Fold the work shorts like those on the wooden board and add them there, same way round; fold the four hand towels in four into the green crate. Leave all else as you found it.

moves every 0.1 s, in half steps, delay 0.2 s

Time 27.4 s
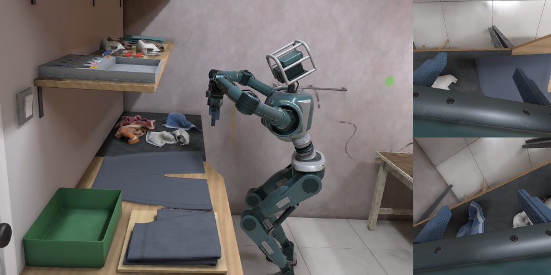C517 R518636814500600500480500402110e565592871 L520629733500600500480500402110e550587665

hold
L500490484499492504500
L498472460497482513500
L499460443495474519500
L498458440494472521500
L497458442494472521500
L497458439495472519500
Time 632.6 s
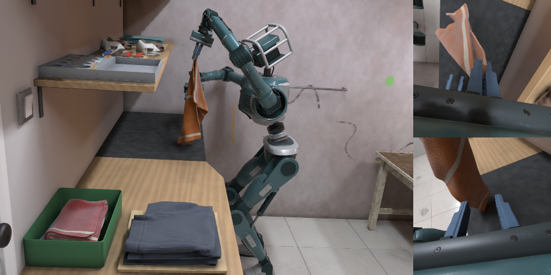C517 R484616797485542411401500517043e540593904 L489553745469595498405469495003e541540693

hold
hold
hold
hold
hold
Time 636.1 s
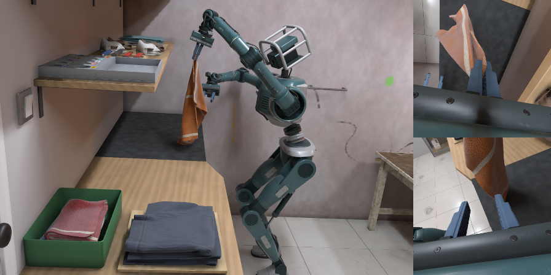C517 R508616797484542411402500518043e565593904 L489553745469595498405469496003e554543707

hold
hold
hold
hold
R500498497499504502500 L499498502506486502500
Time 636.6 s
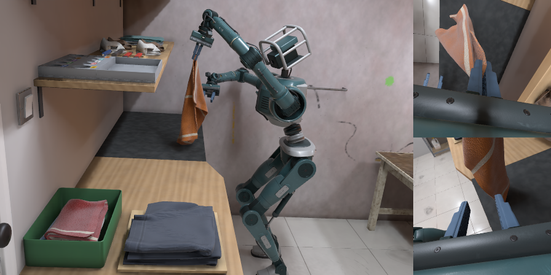C517 R508616797484542411402500518043e565593904 L489553745469595498405469495003e554543707

R499494494497506500500 L498496503512472504500
R498492493497508500500 L498494503513468505500
R499494492499508502500 L498496503513468505500
R499494492499508502500 L498496503513466505500
R498492493497508500500 L498496503513466505500
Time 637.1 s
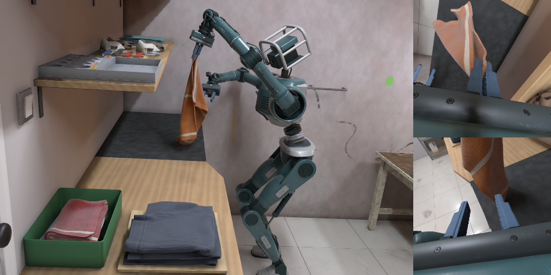C517 R507615796480541411402500522043e565593904 L489552746467594500408468478003e555543706

R498494493497508500500 L498496503515468504500
R498494493499508502500 L496494502515466504500e508494499
R498494493498508503500 L496494502513466505500
R501494493496508502500 L498496503513466505500
R501494493497508500500 L499496502515468504500
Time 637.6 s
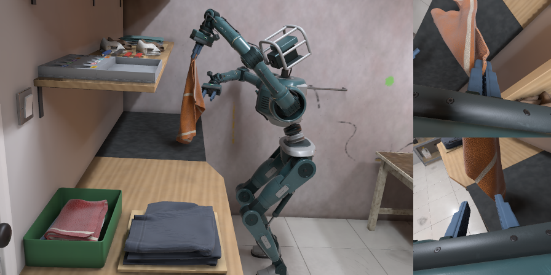C517 R507613794473540412404499529043e565591904 L488551746463593501421469446003e556542705

R498494493499508502500 L497496500515468504500
R498494493499508502500 L496496502513466505500
R498494493497508500500 L496496502513466505500
R499494494497508500500 L498494503513468505500
R501494493497506500500 L499494502513468505500e510490500
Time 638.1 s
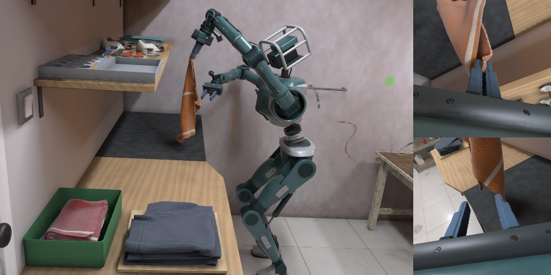C517 R506611792465537414407498537043e565588903 L487550747459591501444475421003e557541704

R499494492499506502500 L498496503513466505500
R498494493499508502500 L498496503515466504500
R499494494497508500500 L497496500515468504500
R501494493497508500500 L497496500513468505500
R501494493499508502500 L498496503516468505500
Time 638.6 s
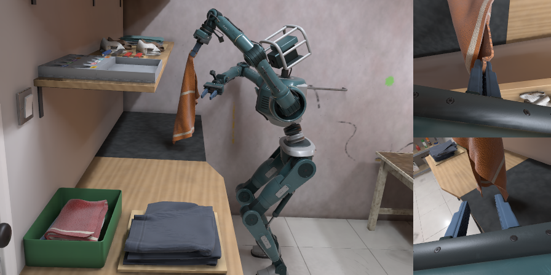C517 R506610790459535416410498543043e565582902 L486549748455589499472485405003e558540705

R499494492497508500500 L498498503518468504500
R498494493497508500500 L498500503518470504500
R498494493497508500500 L498500503518470504500e507494501
R499494494497508500500 L498498503518470504500
R499494494498508503500 L498498503519470505500
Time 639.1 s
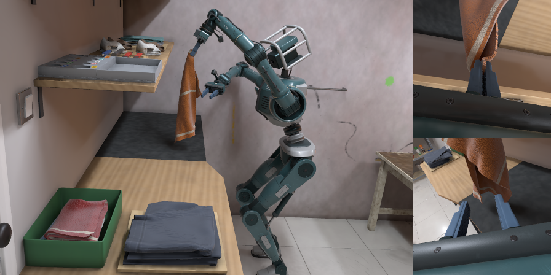C517 R506608788452533418413498550043e563583901 L485549748452588498502499400003e559539705

R498494493498508503500 L495500503519470505500
R498494493497508500500 L496498502518470504500
R499494494497508500500 L498498503519470502500
R499494494499508502500 L498498503519470502500
R498494493499508502500 L496500502518470504500
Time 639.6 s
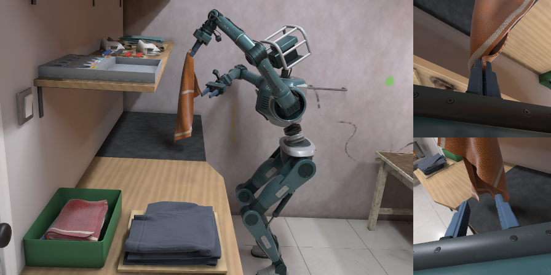C517 R505606787446530422418499557043e561588900 L484549749449586499530516406003e560538705

R498492493497506500500 L496500502519470505500e510492500
R499494494497506500500 L498498503519470505500
R499494494499508502500 L499498504518470504500
R499494492498508503500 L498500503518470504500
R498494493496508502500 L496500502518470504500
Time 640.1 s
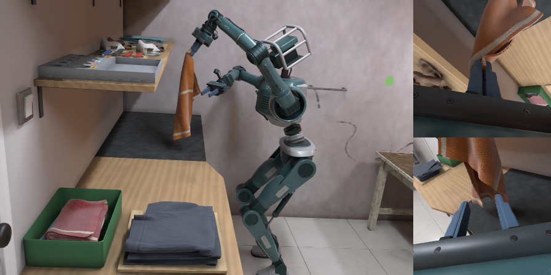C517 R505605785440528425422499562043e558590899 L484548750447585499554533423003e561537705

R499494494497508500500 L497498500518470504500
R499494494497508500500 L498498503518470504500
R499494494499508502500e487494490 L498498503519470505500
R499494494499508502500 L496498502518470504500
L497498500512482501500
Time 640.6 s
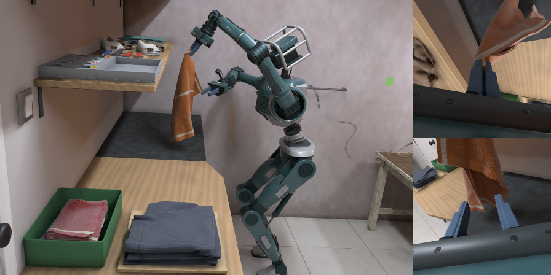C517 R504603783434525429427500568043e554591896 L483548750445584498572546447003e562537706

hold
hold
hold
hold
hold
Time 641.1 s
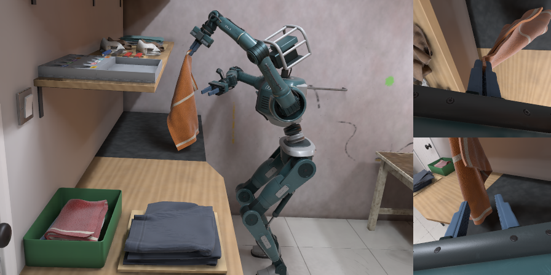C517 R504602782432524431429500571043e552590895 L482548751444583497577551462003e562536706

hold
hold
hold
hold
hold
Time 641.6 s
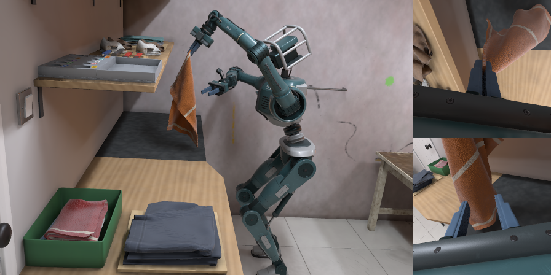C517 R504602783432524431429500571043e552590895 L482548751444583497577551462003e562536706

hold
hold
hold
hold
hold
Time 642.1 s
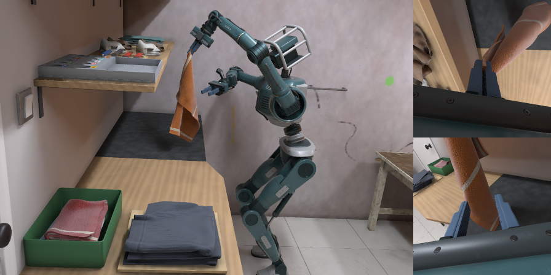C517 R504602783432524431429500571043e552590895 L482548751444583497577551462003e562536706

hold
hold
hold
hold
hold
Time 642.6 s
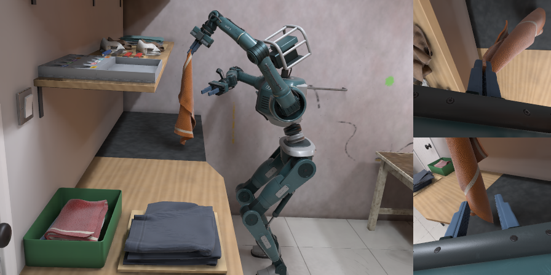C517 R504602783432524431429500571043e552590895 L482548751444583497577551462003e562536706

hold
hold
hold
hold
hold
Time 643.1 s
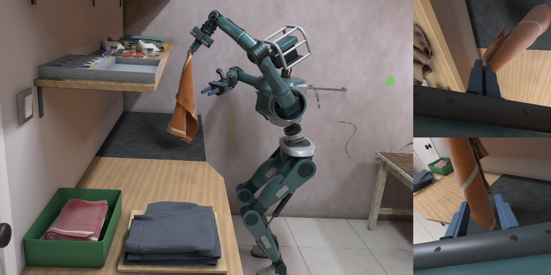C517 R504602783432524431429500571043e552590895 L482548751444583497577551462003e562536706

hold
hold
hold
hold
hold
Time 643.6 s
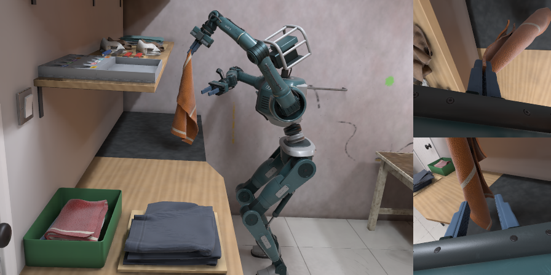C517 R504602783432524431429500571043e552590895 L482548751444583497577551462003e562536706

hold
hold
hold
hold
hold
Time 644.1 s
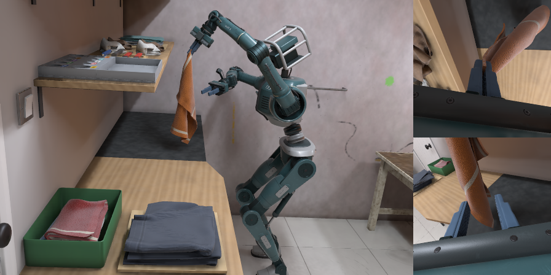C517 R504602783432524431429500571043e552590895 L482548751444583497577551462003e562536706

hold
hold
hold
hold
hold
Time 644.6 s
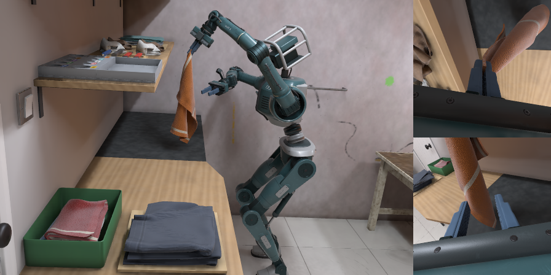C517 R504602783432524431429500571043e552590895 L482548751444583497577551462003e562536706

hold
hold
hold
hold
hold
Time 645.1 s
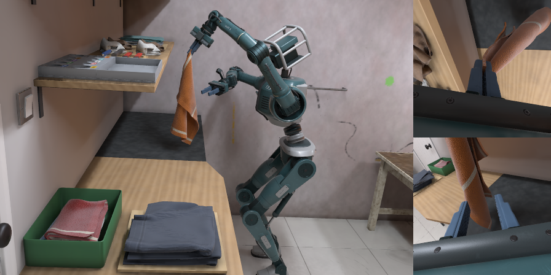C517 R504602783432524431429500571043e552590895 L482548751444583497577551462003e562536706

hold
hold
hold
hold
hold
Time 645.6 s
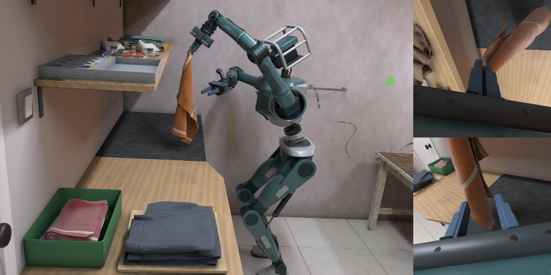C517 R504602783432524431429500571043e552590895 L482548751444583497577551462003e562536706

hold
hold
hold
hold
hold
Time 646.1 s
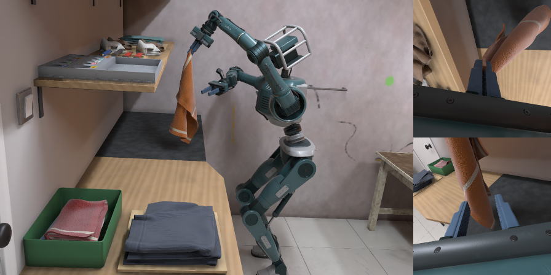C517 R504602783432524431429500571043e552590895 L482548751444583497577551462003e562536706

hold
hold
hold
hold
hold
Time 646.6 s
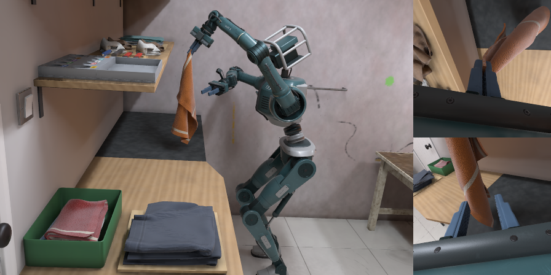C517 R504602783432524431429500571043e552590895 L482548751444583497577551462003e562536706

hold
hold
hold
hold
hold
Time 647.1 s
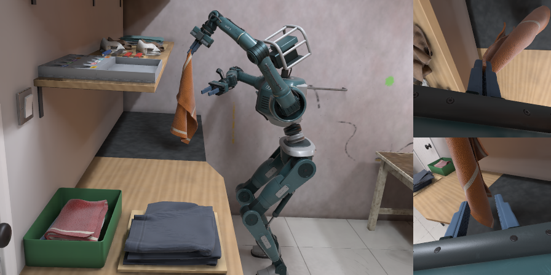C517 R504602783432524431429500571043e552590895 L482548751444583497577551462003e562536706

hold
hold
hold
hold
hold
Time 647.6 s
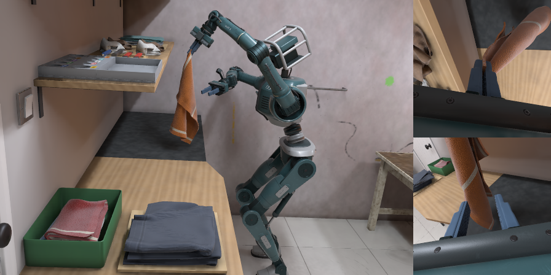C517 R504602783432524431429500571043e552590895 L482548751444583497577551462003e562536706

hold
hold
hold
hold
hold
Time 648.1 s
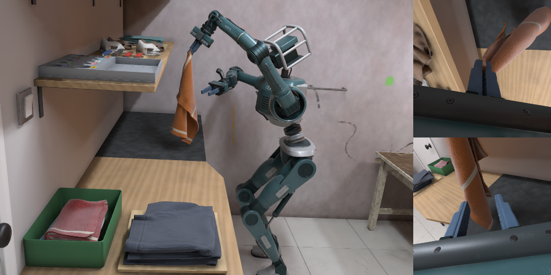C517 R504602783432524431429500571043e552590895 L482548751444583497577551462003e562536706

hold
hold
R477490497504486501500
R455482495506472502500
R452478496506470502500 L500500500
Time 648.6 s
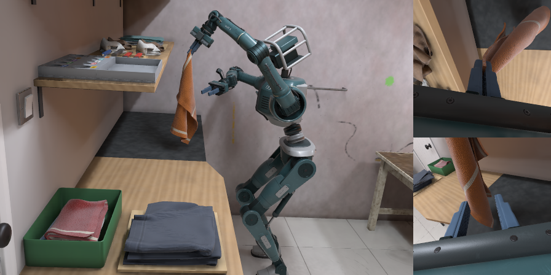C517 R504602783432524431429500571043e552590895 L482548751444583497577551462003e562536706

R460480496506474502500
R467484497506478502497
R474488500503484502500e505438481
R476488502502490504500e500470487
R479490501503492502500e491506495
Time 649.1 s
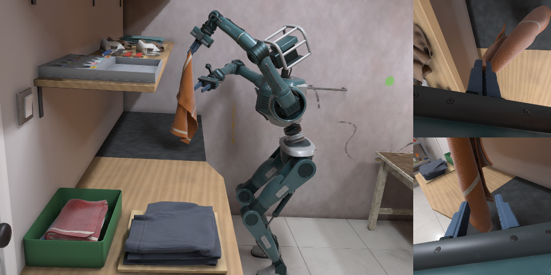C517 R493598781450528418414495551041e554577893 L482548751444583497577551462003e562536706

R483490499502490501500e486528499
R484494498502488501500e483538499
R481494495503486502500
R470492479506480502500
R460490464508472503497
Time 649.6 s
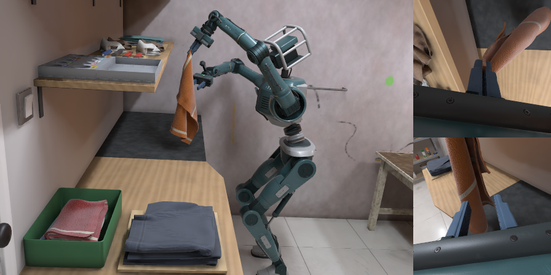C517 R488595781458529414410492542040e552578891 L482548751444583497577551462003e562537706

R455490457508468503500
R455490457508468503500
R455488457506468505500
R460490461506470505500
R477494477505482504500
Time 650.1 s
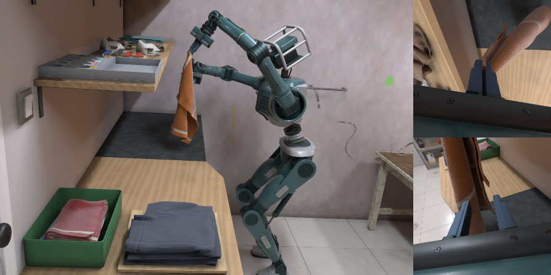C517 R477592772480534408402489517037e537589878 L482548751444583497577551462003e562537706

R492498494
hold
hold
hold
hold
